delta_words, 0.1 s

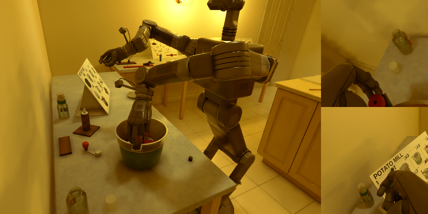R -286 251 996, -57 64 -51, -66 0 75, 27, tips 16 17 106, 16 76 107, 6 44 74, -10 40 66, -22 39 60. L -69 406 588, 1 100 -1, 16 1 99, 21, tips 15 -28 124, 24 -63 125, 6 -65 125, -10 -43 56, -22 -42 51. Base. Camera 584, 2 43 90, 100 -5 0

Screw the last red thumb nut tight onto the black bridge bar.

R right 0 open 1t500500500i501501500m500500500l500500500 L right 1 up 3 tipaway 0 close 14t503479493i499510497m500509497r500500500l501501501 B500500500
